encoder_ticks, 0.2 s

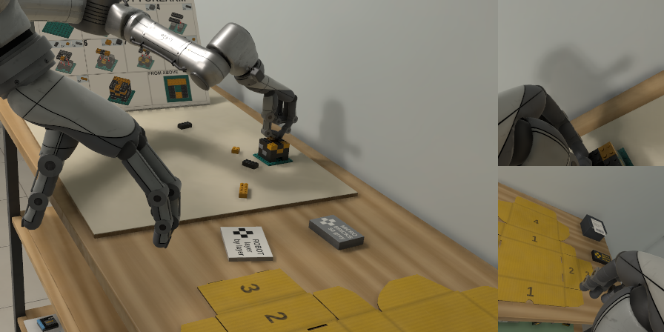R joints 61 110 -49 117 -86 61 -148, 492 -400 280, 0 0 -100, 100 0 0, 104, tips 9 -10 133, 25 112 135, 7 113 135, -11 113 131. L joints 46 72 -57 101 40 -67 86, 701 463 57, 7 -5 -100, -82 -57 -3, 0, tips 18 -43 123, 19 -56 125, 7 -47 80, -11 -43 71. Torso joints 670. Base. Camera 619 -997 598, 2 92 -39, 100 2 8
2748,3300,1494,3384,1068,2737,365,104,9,-10,133,25,112,135,7,113,135,-11,113,131,2573,2862,1405,3199,2507,1283,3026,0,18,-43,123,19,-56,125,7,-47,80,-11,-43,71,670,0,0,2048

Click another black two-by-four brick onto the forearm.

2748,3296,1494,3383,1066,2739,367,104,9,-10,133,25,112,135,7,113,135,-11,113,131,2559,2855,1411,3181,2520,1312,3023,0,20,-55,118,22,-45,118,7,-47,77,-11,-43,69,670,0,0,2048
